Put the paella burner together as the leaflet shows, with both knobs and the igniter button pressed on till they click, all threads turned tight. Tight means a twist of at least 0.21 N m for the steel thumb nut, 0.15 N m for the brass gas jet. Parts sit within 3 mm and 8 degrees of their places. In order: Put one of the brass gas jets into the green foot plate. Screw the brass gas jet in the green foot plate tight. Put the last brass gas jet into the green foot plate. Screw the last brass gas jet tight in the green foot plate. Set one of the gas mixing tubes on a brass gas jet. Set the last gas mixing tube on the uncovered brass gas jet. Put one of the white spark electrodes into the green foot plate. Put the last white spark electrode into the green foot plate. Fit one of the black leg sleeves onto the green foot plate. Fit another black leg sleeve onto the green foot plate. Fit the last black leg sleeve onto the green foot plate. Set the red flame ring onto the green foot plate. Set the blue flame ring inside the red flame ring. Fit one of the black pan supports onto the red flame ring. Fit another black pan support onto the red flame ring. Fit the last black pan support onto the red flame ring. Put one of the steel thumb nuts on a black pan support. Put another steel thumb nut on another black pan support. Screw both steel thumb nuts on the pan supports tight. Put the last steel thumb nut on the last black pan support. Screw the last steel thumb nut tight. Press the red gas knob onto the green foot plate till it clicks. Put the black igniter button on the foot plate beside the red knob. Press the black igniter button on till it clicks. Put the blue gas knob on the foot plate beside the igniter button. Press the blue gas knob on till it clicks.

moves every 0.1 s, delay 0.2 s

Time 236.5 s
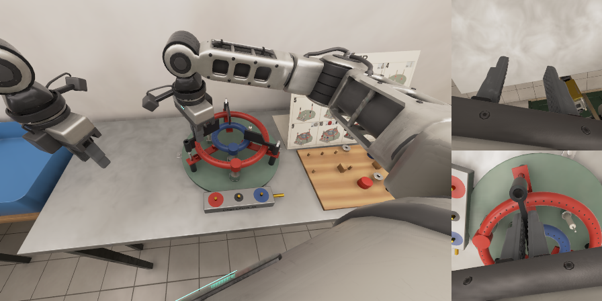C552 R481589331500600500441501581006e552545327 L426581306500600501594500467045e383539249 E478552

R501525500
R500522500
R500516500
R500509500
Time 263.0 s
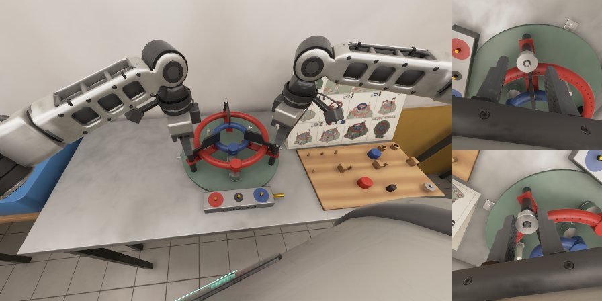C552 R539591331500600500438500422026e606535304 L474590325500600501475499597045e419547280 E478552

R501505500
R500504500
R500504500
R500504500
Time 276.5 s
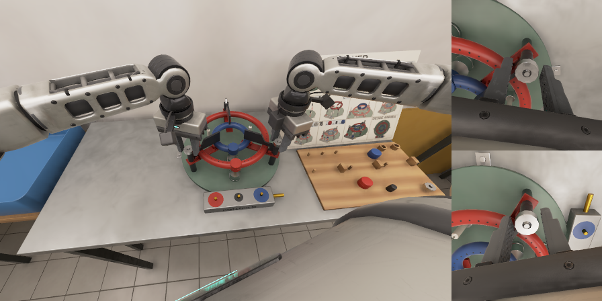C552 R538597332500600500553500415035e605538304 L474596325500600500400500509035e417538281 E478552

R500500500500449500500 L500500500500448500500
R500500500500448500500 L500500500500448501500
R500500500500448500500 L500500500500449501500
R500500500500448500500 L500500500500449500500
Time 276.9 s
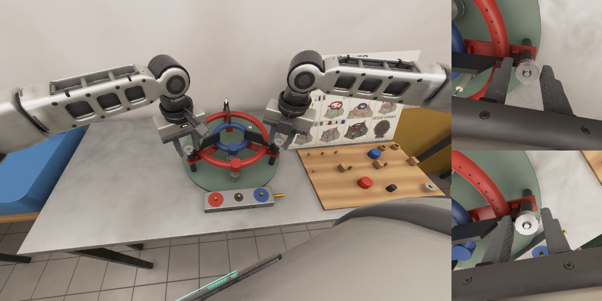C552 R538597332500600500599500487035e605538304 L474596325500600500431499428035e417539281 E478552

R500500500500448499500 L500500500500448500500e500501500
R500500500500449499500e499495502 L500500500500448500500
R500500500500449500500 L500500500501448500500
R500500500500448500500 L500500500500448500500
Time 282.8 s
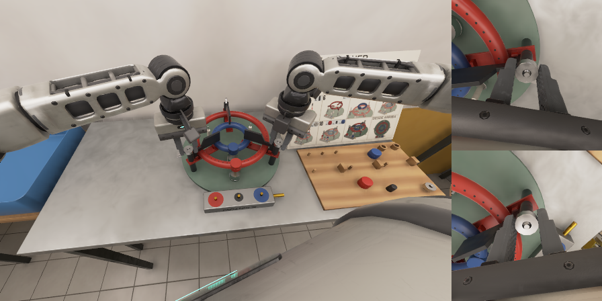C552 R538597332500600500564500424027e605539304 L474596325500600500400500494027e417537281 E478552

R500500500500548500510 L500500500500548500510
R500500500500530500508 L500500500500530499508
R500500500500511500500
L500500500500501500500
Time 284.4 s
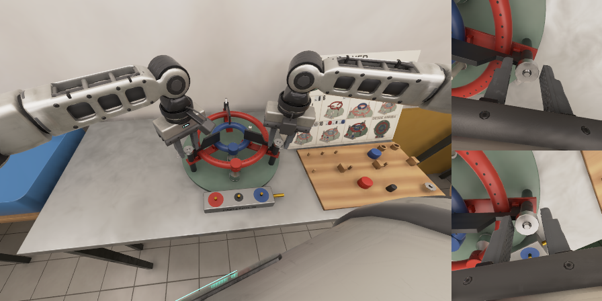C552 R538597332500600500600500497035e605538304 L474596325500600500438500422035e417539281 E478552

R500500500500448500500 L500500500500448500500
R500500500500449500500 L500500500500448501500
R500500500500449499500 L500500500500448501500
R500500500500448499500 L500500500500449500500e499502499
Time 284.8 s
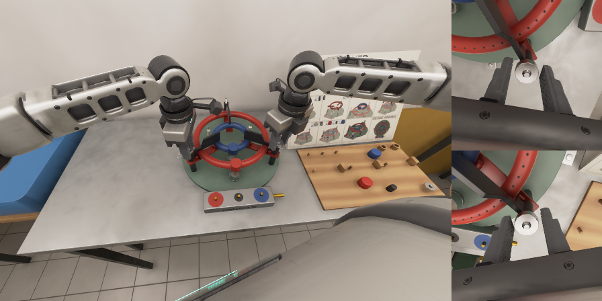C552 R538597332500600500573500569035e605537304 L474596325500600500512500401035e417541281 E478552

R500500500500448500500 L500500500500449500500
R500500500500448500500 L500500500500448500500
R500500500500448500500 L501500500500448500500
R500500500500449500500e500496501 L500500500500448500500e501502500
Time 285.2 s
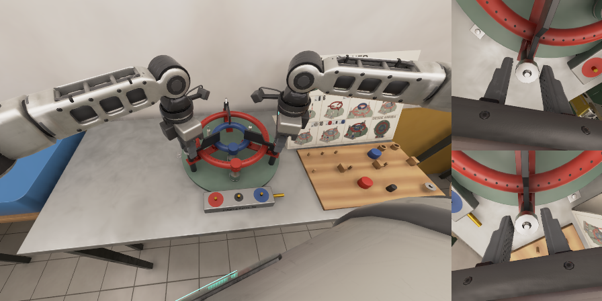C552 R539597332500600500503500600035e605538304 L474596325500600499578500438035e418542280 E478552

R500500500500449500500 L500500500500449500500
R500500500500448500500 L500500500501449500500
R500500500500448500500 L500500500500448501500
R500500500500448500500 L500500500500448500500
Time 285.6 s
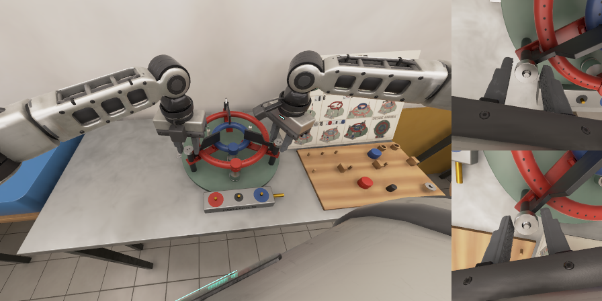C552 R538597332500600500425500566035e605537305 L474596325500600500598500521035e418544280 E478552

R500500500500449500500 L500500500500448500500e500504499
R500500500500449500500 L499500500500448500500
R500500500500448500500 L500500500500449500500
R500500500500448500500 L501500500500449500500
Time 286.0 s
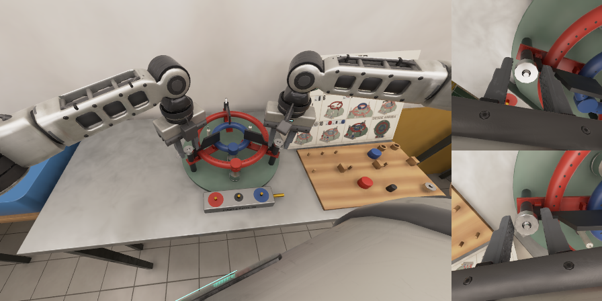C552 R538597332500600500400500503035e605537305 L474596325500600499562501579035e418546280 E478552

R500500500500452500500e500496501 L500500500500452501500e502504499
R500500500500470500500 L500500500500470500500
L500501500500489500500
hold
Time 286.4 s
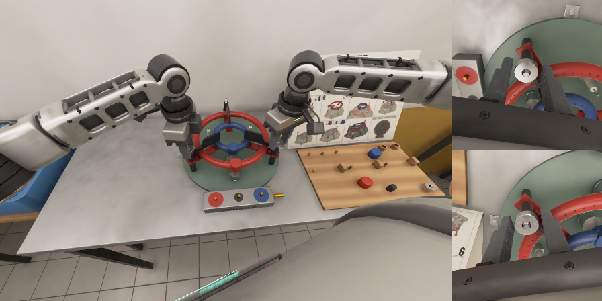C552 R538597332500600500425500434035e605536305 L474596325500600499493501600035e419549279 E478552

R500500500500500500487 L500500500500501500487
hold
L500500500501500500500
hold
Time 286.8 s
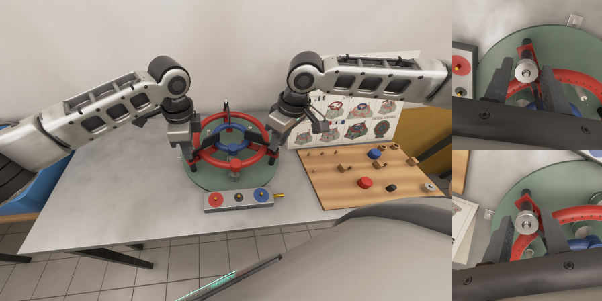C552 R538597332500600500426500433027e605536305 L474597325500600499491501600027e419549279 E478552

L500500500500500500492
R500500500500500500492
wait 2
R500500500500522500500 L500500500500522500500
R500500500500544500500 L500500500500544500500
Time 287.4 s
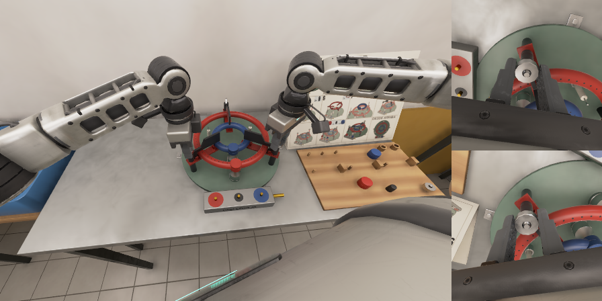C552 R538597332500600500423500437027e605536305 L474597325500600500495500600027e419549279 E478552

R500500500500551500500 L500500500500551500500
R500500500500551500500 L500500500500551500500e498491502
R500500500500552500500 L500500500500552500500
R500500500500552500500 L500500501500552500500
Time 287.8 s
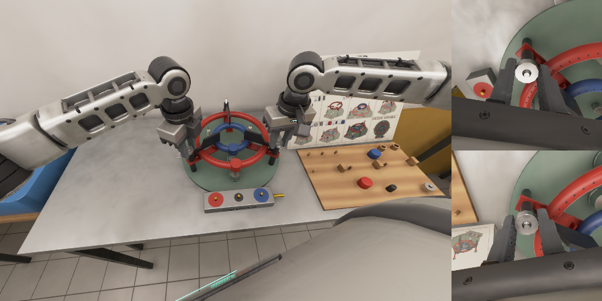C552 R538597332500600500400500498027e605537305 L474596325500600500559500581027e418546280 E478552

R500500500500552500500e499497501 L500500501500552500500
R500500500500552500500 L500500501500551500500
R500500500500552500500 L500500501499551500500
R500500500500551500500 L500500501499552500500
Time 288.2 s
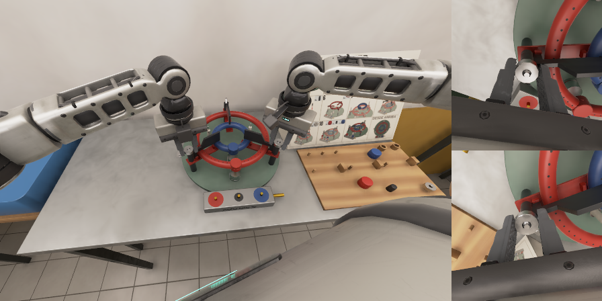C552 R538597332500600500428500570027e605536305 L474596325500600500599500516027e418544280 E478552

R500500500500551500500 L500500501500552500500e498493500
R500500500500552500500 L500500501500552500500
R500500500500552500500 L500500501500552499500
R500500500500552500500 L500500501500552499500
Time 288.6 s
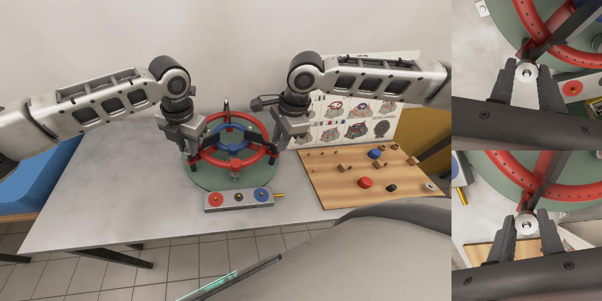C552 R539597332500600500508500600027e605537305 L474597325499600499575500434027e418542280 E478552

R500500500500552500500 L500500501500551500500
R500500500500552500500 L500500500500551500500e498493500
R500500500500552500500 L500500500500552500500
R500500500500551500500 L500500500500552500500
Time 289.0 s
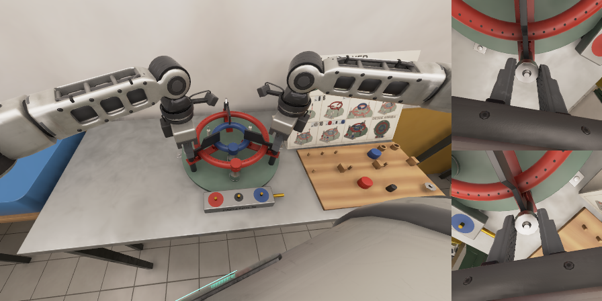C552 R539597332500600500570500572027e605538304 L474596325500600500516500401027e417540281 E478552

R500500500500551500500e501497500 L500500500500552500500
R500500500500552500500 L500500500500552500500
R500500500500552500500 L500500500500552500500
R500500500500552500500 L500500500499552500500
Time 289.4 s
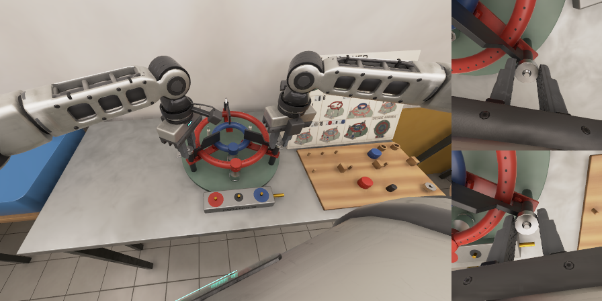C552 R538597332500600500600500502027e605538304 L474596325499600500441500419027e417539281 E478552

R500500500500552500500 L500500500499551500500e501495501
R500500500500552500500 L500500500500551500500
R500500500500552500500 L500500500500552500500
R500500500500551500500 L500500500500552500500
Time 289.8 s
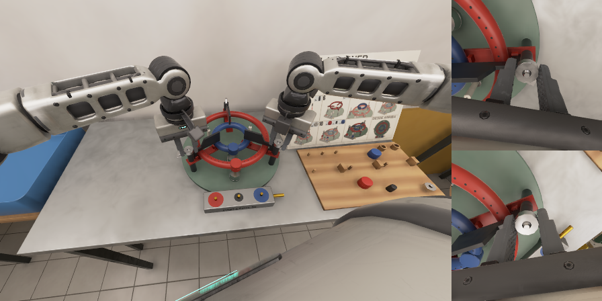C552 R538598332500600500564500423027e605538304 L474597325500600500400500494027e417538281 E478552

R500500500500551500500 L500500500500552500500
R500500500500548500510 L500500500499548500510e501496501
R500500500500530500508 L500500500499530500508
R500500500500511500500
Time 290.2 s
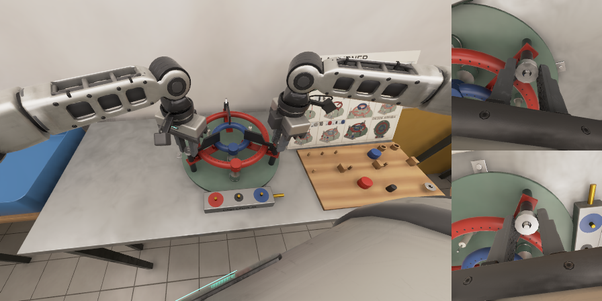C552 R538598332500600500504500400029e605539304 L474597325499600500418500557032e417537281 E478552

L500500500500502499500
R500500500500496500500 L500500500500496499500
R500500500500478500500 L500500500500478500500
R500500500500459500500e500496501 L500500500500459501500
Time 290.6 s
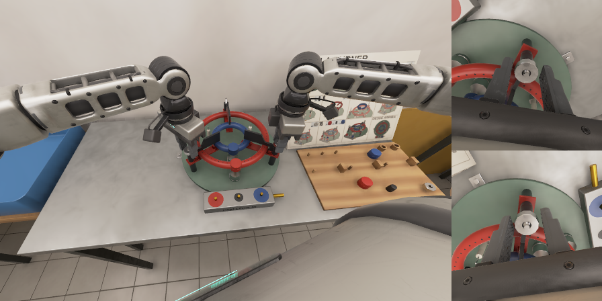C552 R538598332500600500496500400035e605539304 L474597325500600499422500563035e417537281 E478552

R500500500500450500500 L500500500500450500500
R500500500500448500500 L500500500501448500500e501500501
R500500500500448500500 L500500500500448501500
R500500500500448500500 L500500500500449500500
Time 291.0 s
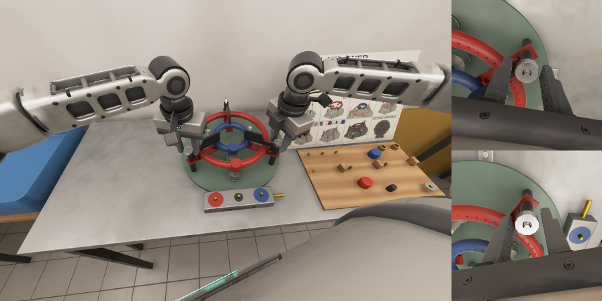C552 R538597332500600500569500427035e605538304 L474597325500600500401500488035e417537281 E478552

R500500500500448500500 L500500500500449500500
R500500500500449500500 L500500500500448500500e500501500
R500500500500449500500 L500500500500448500500
R500500500500448500500 L500500500500448501500
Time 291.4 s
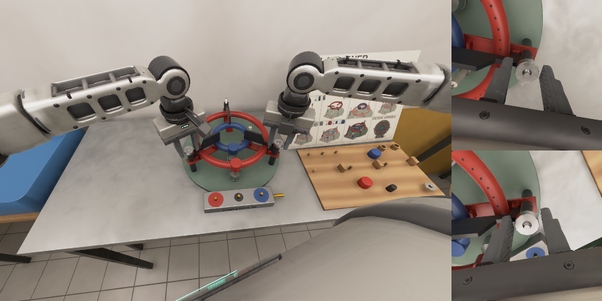C552 R538597332500600500599500487035e605538304 L474597325500600500430500428035e417538281 E478552

R500500500500448500500 L500500500500448501500
R500500500500448500500e501496500 L500500500500448500500
R500500500500448500500 L500500500500449500500
R500500500500449500500 L500500500500449500500e500500500
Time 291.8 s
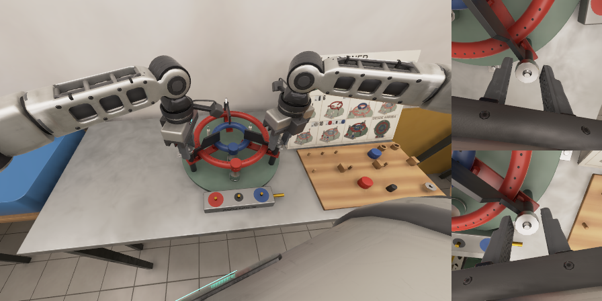C552 R538597332500600500572500569035e605538304 L474597325500600500512500401035e417540281 E478552

R500500500500449499500 L501500500500448500500
R500500500500448500500 L500500500500448500500
R500500500500448500500 L500500500500449500500
R500500500500449500500 L500500500500448501500
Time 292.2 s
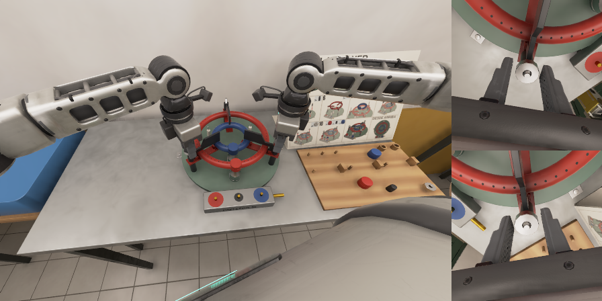C552 R538597332500600500503500600035e605537305 L474597325500600499578500438035e417541280 E478552

R500500500500448500500 L500500500500448501500
R500500500500448500500e500496501 L500500500500449500500e500503499
R500500500500449500500 L500500500501449500500
R500500500500449500500 L500500500501448500500
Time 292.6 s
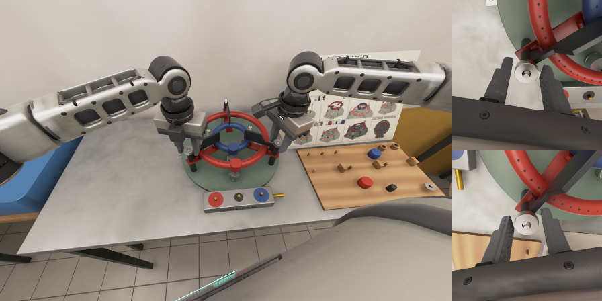C552 R538598332500600500431500573035e605537305 L474597325500600500599500511035e418544280 E478552

R500500500500448500500 L500500500500448500500
R500500500500451500500 L500500500500452500500e501503500
R500500500500470500500 L500500500500470500500
R500500500500490500500
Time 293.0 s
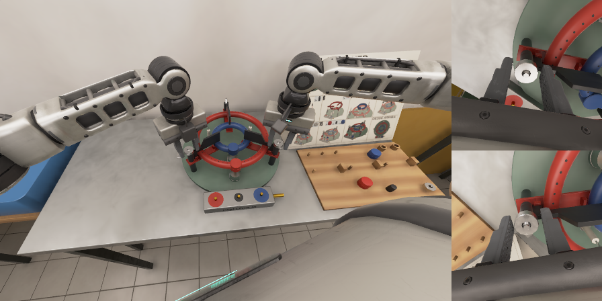C552 R538598332500600500400500509035e605537305 L474597325500600500567500574035e418546280 E478552

hold
R500500500500500500481 L500500500500500500481
hold
hold
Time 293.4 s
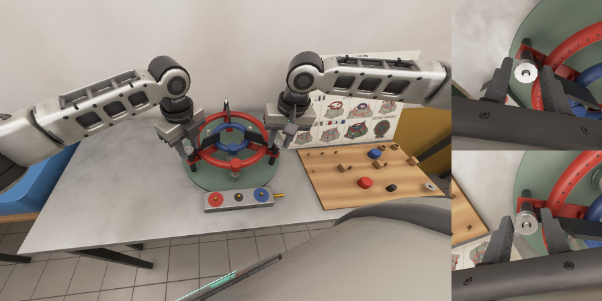C552 R538597332500600500400500505027e605537305 L474597325500600500564500577027e418546280 E478552

hold
R500500500500504500500 L500500500500504500500
R500500500500521500500 L500500500500520500500
R500500500500538500500 L500500500500538500500
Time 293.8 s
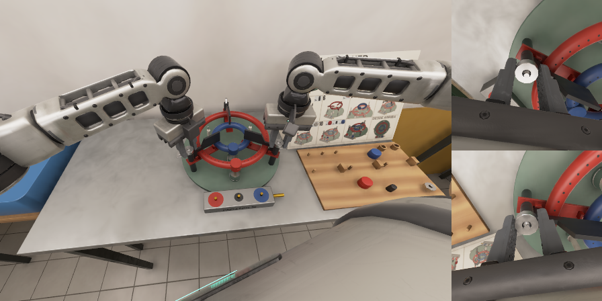C552 R538597332500600500401500512027e605537305 L474597325500600500569500572027e418546280 E478552

R500500500500546500500 L500500500500546500500
R500500500500548500500 L500500500500548500500
R500500500500548500500e500498500 L500500500500548500500e499493501
R500500500500548500500 L500500500500548500500
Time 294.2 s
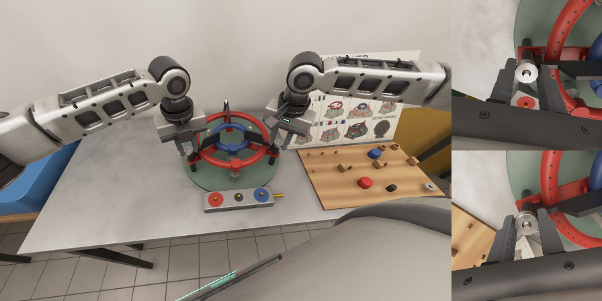C552 R538597332500600500431500573027e605538305 L474597325500600500599500512027e418545280 E478552

R500500500500548500500 L500500500499548500500
R500500500500548500500 L500500500499548500500
R500500500500548500500 L500500500500548500500
R500500500500548500500 L500500500500548499500e499494501
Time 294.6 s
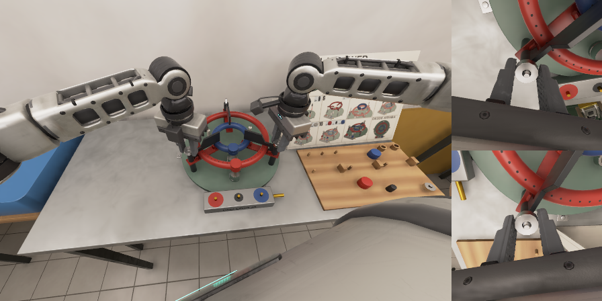C552 R538598332500600500488500599027e605538304 L474597325499600500587500450027e418543280 E478552

R500500500500548500500 L500500500500548499500
R500500500500544500500 L500500500500545500500
R500500500500527500500 L500500500500528500500
R500500500500510500500
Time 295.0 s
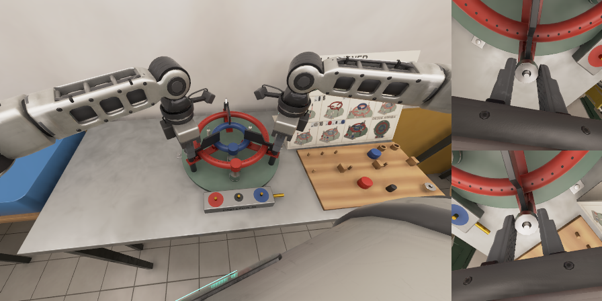C552 R538598332500600500559500581027e605538304 L474597325500600500529500404027e417541280 E478552

hold
hold
L500500500500511500500
L500500500500522500500
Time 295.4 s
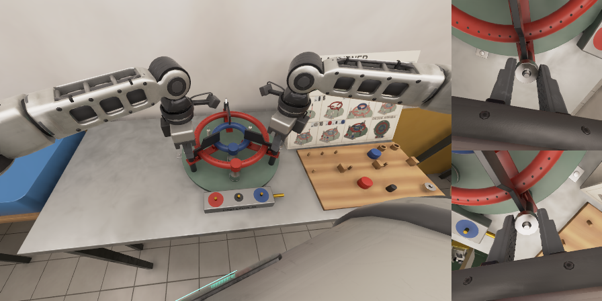C552 R538598332500600500562500578027e605538304 L474597325500600500526500403027e417541280 E478552

L500500500500525500500
L500500500500525500500
L500500500499525500500
L500500500499525500500
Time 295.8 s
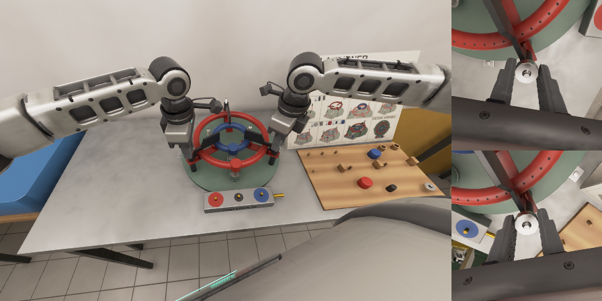C552 R538598332500600500562500578027e605538304 L474597325500600500490500400027e417540280 E478552

L500500500500526500500e500495501
Re500495501 L500500501500526500500
L500500501500525500500
L500500501500525500500
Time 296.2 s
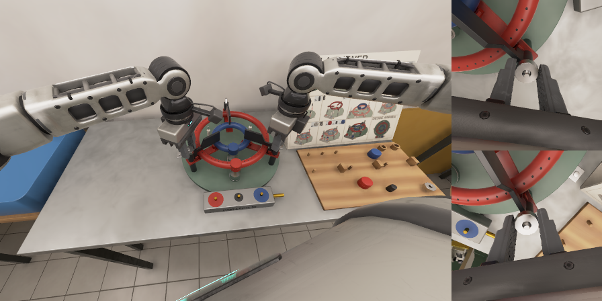C552 R538598332500600500562500578027e605537304 L474597325500600500449500414027e417539281 E478552

L500500501500525500500
L500500501500525500500
L500500501500526500500
L500500501500526500500
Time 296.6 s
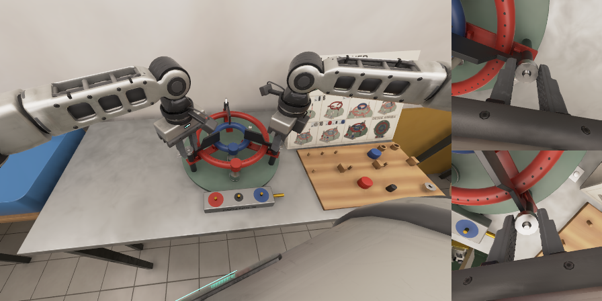C552 R538598332500600500562500578027e605537305 L474597325500600500423500436027e417538281 E478552

L500500501500525500500
L500500500500524500500
L500500500500519500500
L500500500500512500500
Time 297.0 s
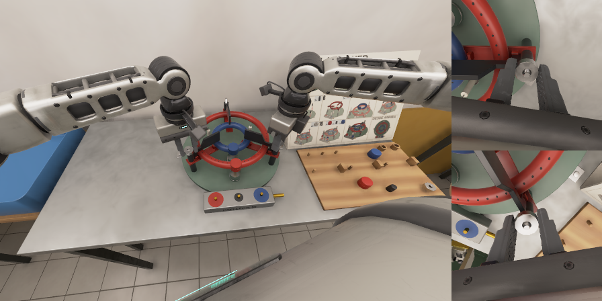C552 R538598332500600500562500578027e605537304 L474597325500600500404500472025e417538281 E478552

L500500500500509500500
L500500500500509500500
L500500500500509500500e501497501
L500500500500510500500
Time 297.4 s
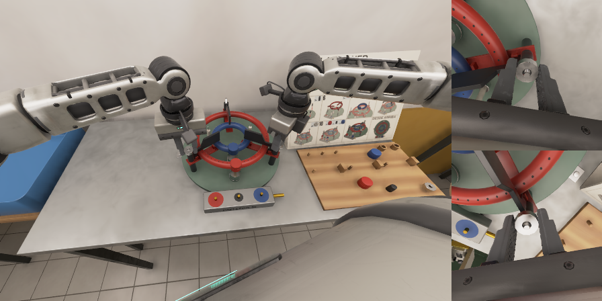C552 R538598332500600500562500578027e605537304 L474597325500600500401500484025e417538281 E478552

L500500500500510500500
L500500500500510500500
L500500500500498500500
hold
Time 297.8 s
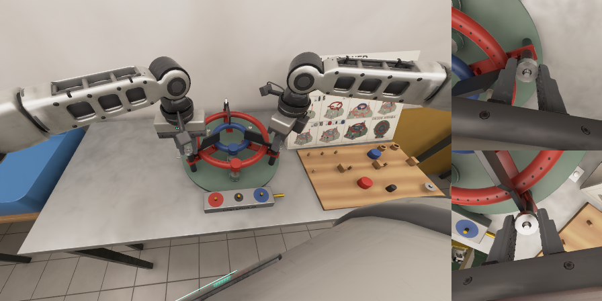C552 R538598332500600500562500578027e605537304 L474597325500600500400500496025e417538281 E478552

hold
hold
hold
R500500500500511500500
R500500500500522500500
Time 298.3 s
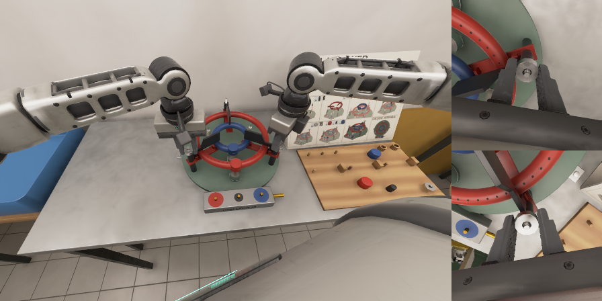C552 R538598332500600500562500578027e605537304 L474597325500600500400500493025e417538281 E478552

R500500500500525500500
R500500500500525500500
R500500500500525500500
R500500500500524500500
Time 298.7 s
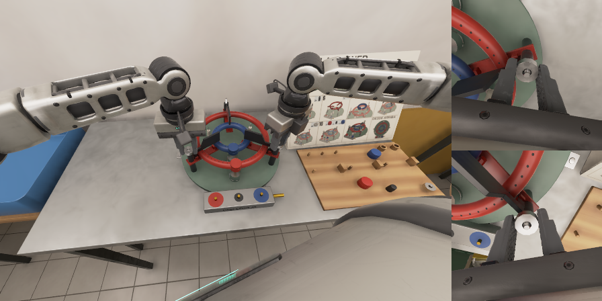C552 R538598332500600500588500548027e605537304 L474597325500600500400500492025e417538281 E478552

R500500500500518500500
R500500500500512500500
R500500500500509500500
R500500500500508500500
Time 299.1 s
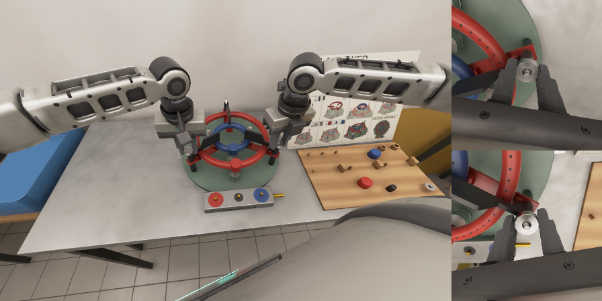C552 R538598332500600500597500526027e605538304 L474597325500600500400500492025e417538281 E478552

R500500500500508500500
R500500500500510500500
R500500500500516500500
R500500500500521500500
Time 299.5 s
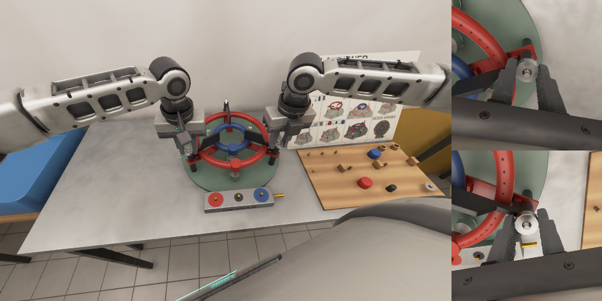C552 R538598332500600500600500510027e605538304 L474597325500600500400500492025e417538281 E478552

R500500500500518500500
R500500500500513500500
R500500500500510500500
R500500500500508500500
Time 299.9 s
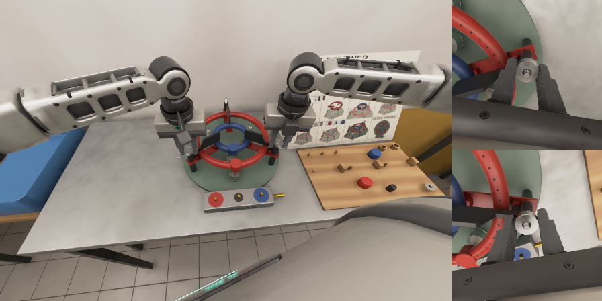C552 R538598332500600500599500486027e605538304 L474597325500600500400500492025e417538281 E478552

R500500500500508500500
R500500500500510500500
R500500500500516500500
R500500500500522500500e501497500
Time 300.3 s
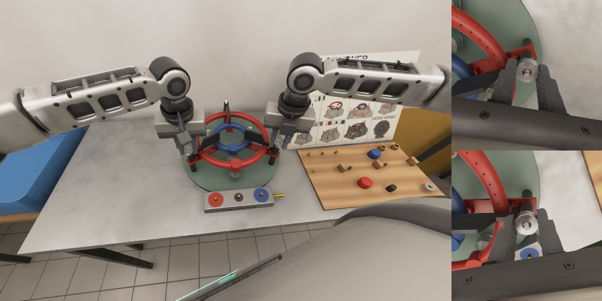C552 R538598332500600500596500471025e605538304 L474597325500600500400500492025e417538281 E478552

R500500500500525500500
R500500500500525500500
R500500500500493500500
hold
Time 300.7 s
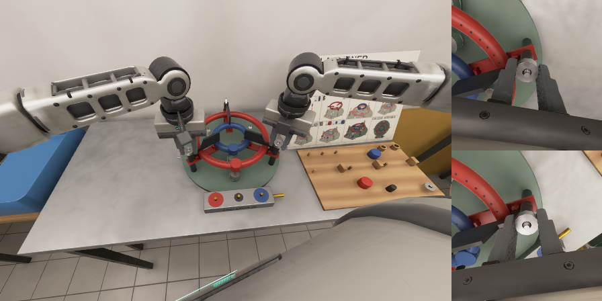C552 R538598332500600500582500443025e605538304 L474597325500600500400500492025e417538281 E478552

hold
hold
hold
R500500500500507500500 L500500500500509500500
R500500500500516500500 L500500500500518500500
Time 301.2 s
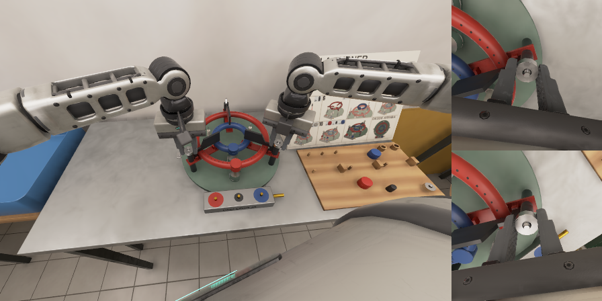C552 R538598332500600500589500455025e605538304 L474597325500600500400500492025e417538281 E478552

R500500500500521500500 L500500500500522500500
R500500500500522500500 L500500500500522500500
R500500500500523500500 L500500500500522500500
R500500500500521500500 L500500500500521500500
